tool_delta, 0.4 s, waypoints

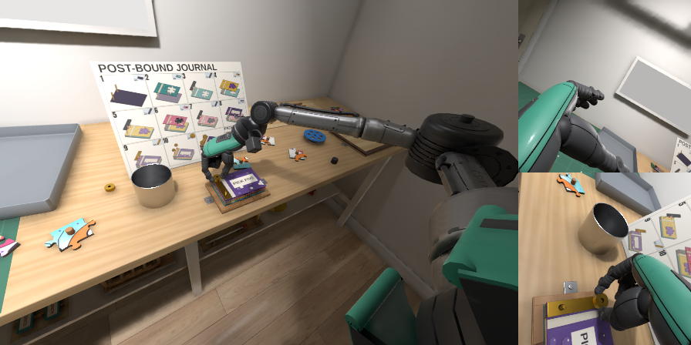R -59 384 416, 1 100 -2, -100 1 4, 3, tips 5 34 124, 24 59 125, 7 45 69, -10 42 62, -21 40 56. L -469 153 -114, 17 14 98, 89 41 -21, 96, tips 15 12 123, 21 -106 124, 4 -106 125, -13 -107 122, -28 -104 102. Base. Head -37 29. Camera 439, 10 64 76, 99 -15 0

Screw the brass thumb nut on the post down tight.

R500500501500500500497t514513495i494489495m500500499r500500500l500500500 B500500500
